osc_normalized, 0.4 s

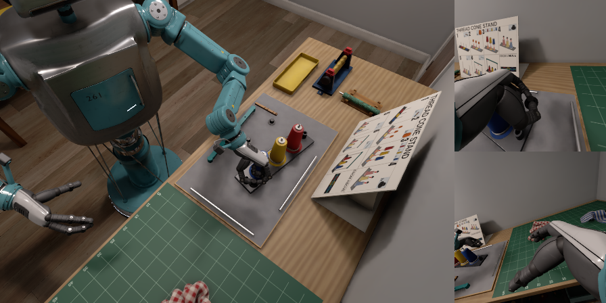R 448 -205 209, 10 86 -50, 99 -12 0, 96, tips 15 -12 123, 21 106 124, 4 106 125. L 628 219 106, 42 -33 -85, -63 -77 -1, 4, tips 18 -33 106, 19 -60 108, 6 -44 63. Base. Camera 878 -73 860, -44 33 -84, 59 81 1

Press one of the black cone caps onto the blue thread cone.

[0.000, 0.000, 0.000, 0.000, 0.000, 0.000, -1.00, 0.000, 0.000, 0.000, 0.000, 0.000, 0.000, 0.000, 0.000, 0.000, -0.241, 0.352, 0.307, -0.008, 0.009, 0.155, 1.00, 0.006, -0.034, -0.024, 0.009, 0.038, -0.028, 0.000, 0.000, 0.000, 0.000, 0.000, 0.000]
